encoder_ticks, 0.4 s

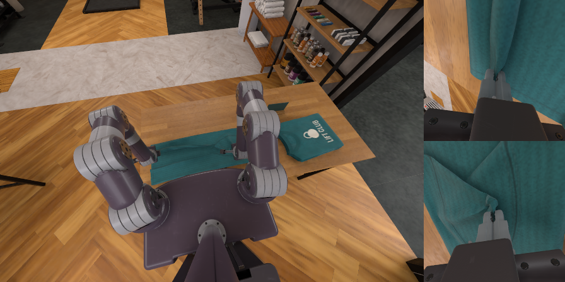R joints 8 66 21 131 0 -62 82, 319 -227 32, 41 -6 -91, -91 0 -41, 5. L joints 13 49 46 98 0 -47 -103, 420 272 27, 53 12 -84, -85 4 -53, 5. Torso joints 827. Base. Camera 5 -13 863, 44 -10 -89, -21 -98 0
2143,2794,2285,3541,2050,1342,2982,5,2198,2607,2571,3168,2047,1515,870,5,827,0,0,2048

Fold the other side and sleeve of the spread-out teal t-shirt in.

2143,2790,2300,3529,2050,1343,2983,7,2201,2611,2575,3166,2041,1504,873,7,827,0,0,2048
